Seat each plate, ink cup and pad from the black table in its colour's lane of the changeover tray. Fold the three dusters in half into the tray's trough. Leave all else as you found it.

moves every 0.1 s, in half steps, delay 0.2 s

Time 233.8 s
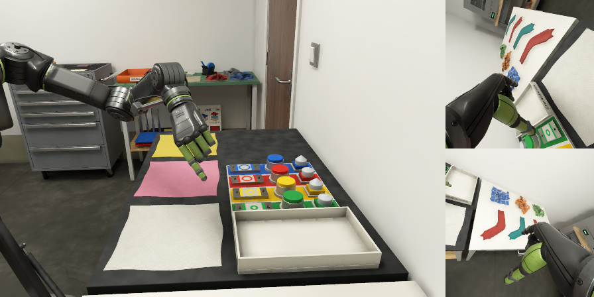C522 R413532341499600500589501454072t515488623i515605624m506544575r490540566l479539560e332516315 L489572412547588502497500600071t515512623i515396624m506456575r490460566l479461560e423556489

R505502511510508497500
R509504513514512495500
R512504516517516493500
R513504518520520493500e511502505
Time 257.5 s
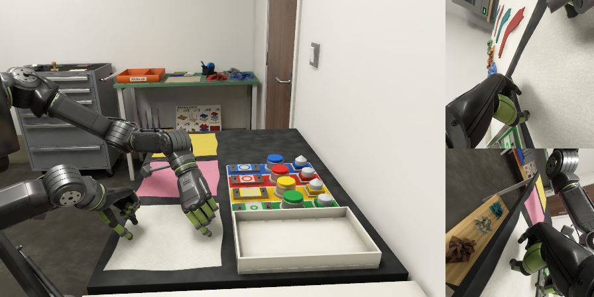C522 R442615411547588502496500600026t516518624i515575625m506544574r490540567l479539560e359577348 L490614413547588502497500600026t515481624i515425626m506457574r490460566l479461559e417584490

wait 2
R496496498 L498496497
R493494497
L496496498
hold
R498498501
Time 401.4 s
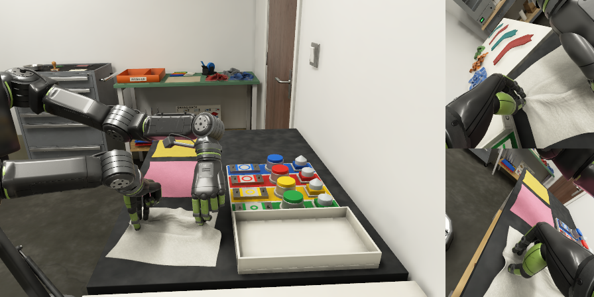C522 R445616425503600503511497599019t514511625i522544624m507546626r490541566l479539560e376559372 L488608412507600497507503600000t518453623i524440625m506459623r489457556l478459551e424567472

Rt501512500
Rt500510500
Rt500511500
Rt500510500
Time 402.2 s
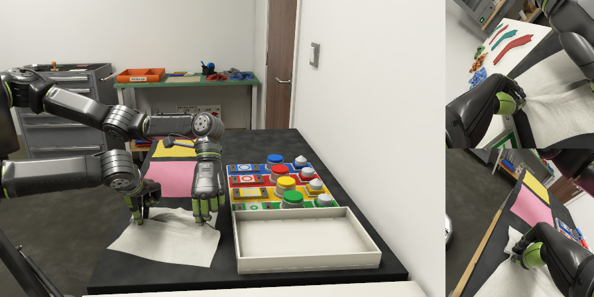C522 R445616425503600503511497599001t515530626i524547625m507547626r490541566l479539560e376558372 L488608412507600497507503600000t518453623i524440625m506459623r489457556l478459551e424567472

Rl501500497
Rr500500497l501501497
Rr500500497
Rl500500498
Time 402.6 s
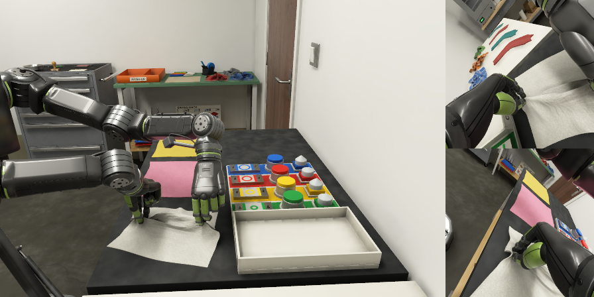C522 R445616425503600503511497599000t515532625i523546624m506546625r490541562l479539557e376558372 L488608412507600497507503600000t518453623i524440625m506459623r489457556l478459551e424567472

Rr500500497l500500498
Rl500500498
Rr500501497l500501498
Rl500501498
hold
Rr499501498l500501498
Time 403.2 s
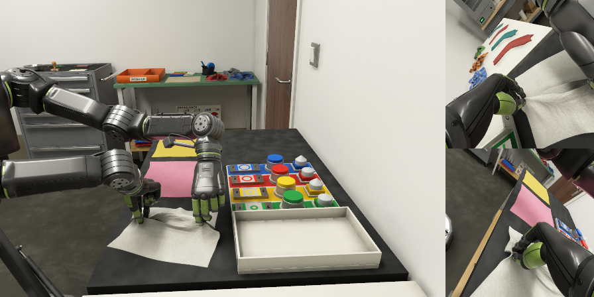C522 R445616425503600503511497599000t515532625i523546624m506546625r491541557l479541552e376558372 L488608412507600497507503600000t518453623i524440625m506459623r489457556l478459551e425567472

hold
Rr499501499
Rr500501500
R497496500r500501500
R497494500
R496490498
R496486498
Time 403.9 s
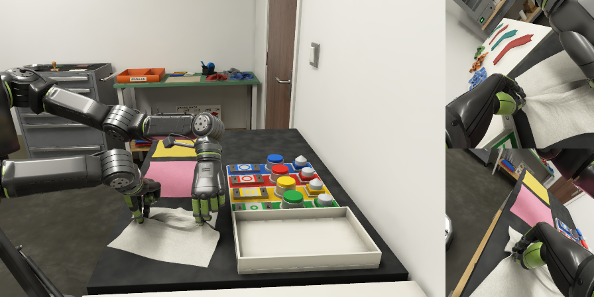C522 R445615425503600503511497599000t515533625i523546624m506546625r490543556l478541551e376558372 L488608412507600497507503600000t518453623i524440625m506459623r489457556l478459551e424567472

R498482497
R498482497
R498482497
R497484500
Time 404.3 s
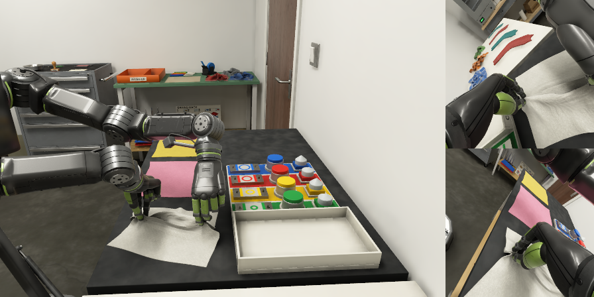C522 R446612425503600503511496599000t515533625i523546624m506546625r490543556l478541551e376557371 L488608412507600497507503600000t518453623i524440625m506459623r489457556l478459551e424567472

R497484500
R498484497
R498486497
R496490498
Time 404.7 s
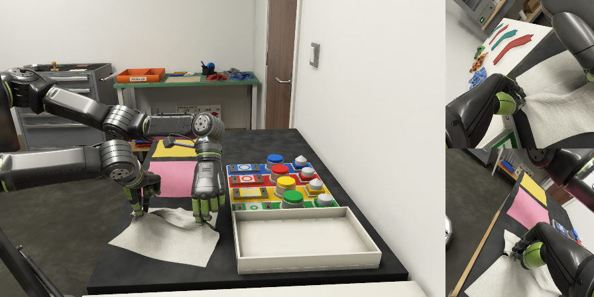C522 R446609425503600503511497599000t515533625i523546624m506546625r490543556l478541551e376555371 L488608412507600497507503600000t518453623i524440625m506459623r489457556l478459551e424567472

hold
R497496500
hold
hold
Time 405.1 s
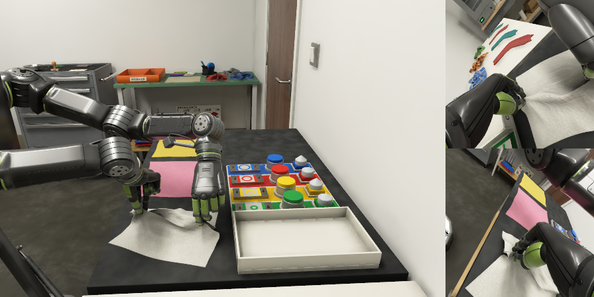C522 R446608424503600503511497599000t515533625i523546624m506546625r490543556l478541551e376555371 L488608412507600497507503600000t518453623i524440625m506459623r489457556l478459551e424567472

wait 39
R494490499 L496490501
R494482499 L496482501
R496474498 L497472500
R497468500 L496468498
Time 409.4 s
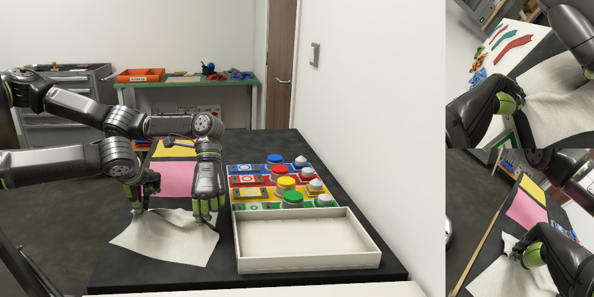C522 R446607424503600503511497599000t515533625i523546624m506546625r490543556l478541551e376554370 L488607412507600497507503600000t518453623i524440625m506459622r489457556l478459551e425566472

R496466498 L496466501
R494466499 L497466502
R495464496500498497500 L497466502
R493464493499498496500 L495466503500498497500
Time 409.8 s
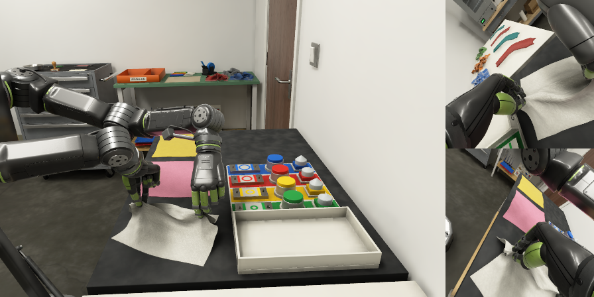C522 R446602424503600503511497599000t515533625i523546624m506546625r490543556l478541551e376551370 L488601412507600497507503600000t518453623i524440625m506459622r489457556l478459551e425565473

R493466490498498494500 L496464505501496494500
R492468489499496491500 L496466505501498494500
R492468489499494491500 L497466507501498492500
R494466487497496492500 L497466507501496492500
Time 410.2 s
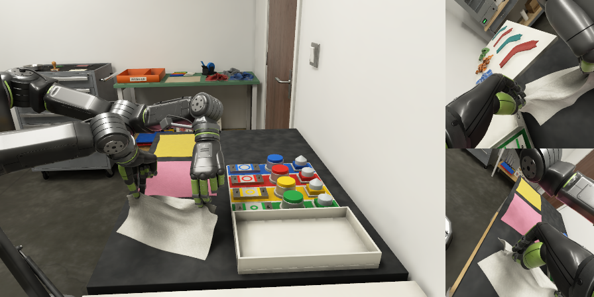C522 R446594423506600503509497600000t515533625i523546624m506546625r490543556l478541551e376547365 L489594413509600497505502600000t518453623i524440625m506459622r489457556l478459551e426563475

R492466489497496492500e497470485 L497468507501496494500
R492468489499496491500e493472480 L497466507501498494500
R491468487499496491500 L497466507501498494500
R492468486499496491500 L497468507501496494500
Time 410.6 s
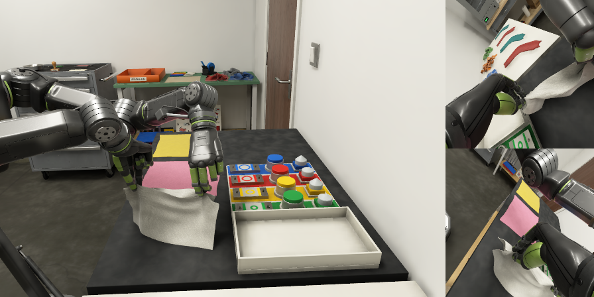C522 R445587420513599501505498600000t515533625i523546624m506546625r490543556l478541551e374541360 L489587415514599499503501600000t518453623i524440625m506459622r489457556l478459551e427562478

R494470487497496492500 L497470507501496494500
R493474490498496494500 L497472507501498494500
R493478493499496496500 L496478505501500494500
R495484493499498496500 L497484502
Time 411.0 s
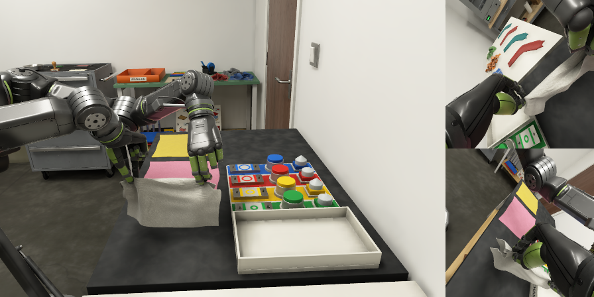C522 R444581418519598500502499600000t515533625i523546624m506546625r490543556l478541551e373538357 L489580416519598500501500600000t518453623i524440625m506459622r489457556l478459551e427561480

L497490500
L497494500500498500500
hold
hold
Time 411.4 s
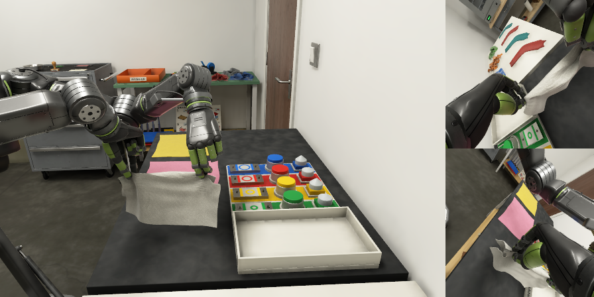C522 R444579417521598500501500600000t515533625i523546624m506546625r490543556l478541551e372537356 L489578417520598500501500600000t518453623i524440625m506459622r489457556l478459551e427561480

hold
hold
hold
hold
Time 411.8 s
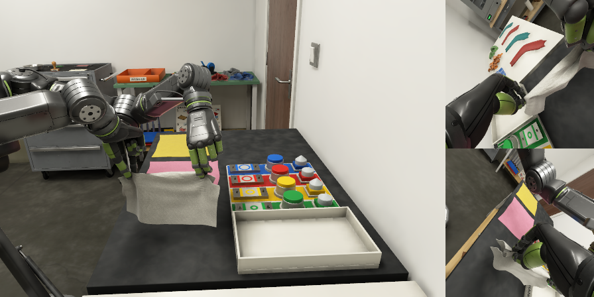C522 R444579417521598500501500600000t515533625i523546624m506546625r490543556l478541551e372537356 L489578417520598500500500600000t518453623i524440625m506459622r489457556l478459551e427561480

hold
hold
hold
hold
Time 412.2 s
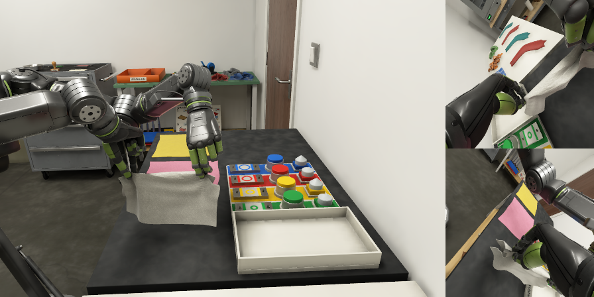C522 R444579417521598500501500600000t515533625i523546624m506546625r490543556l478541551e372537356 L489578417520598500500500600000t518453623i524440625m506459622r489457556l478459551e427561480

R498494504500498497500 L499494506499500496500
R503492510499498496500 L504492512500500493500
R506490515500498493500 L507490517500498493500
R509488516500498490500 L509488520500496490500
R510486517499496488500 L510488525500496490500
R511486519499496488500 L510488525500498490500
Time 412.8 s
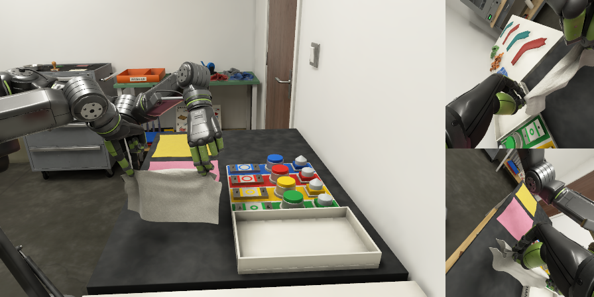C522 R445578419524597500499500600000t515533625i523546624m506546625r490543556l478541551e373537357 L491577419524597500500500600000t518453623i524440625m506459622r489457556l478459551e427561482

R512486521502496489500 L511486526499498488500
R511486519502498489500 L510486525499496488500
R509488520499498488500 L512486524502496489500
R509488520499496488500 L512486524502498489500
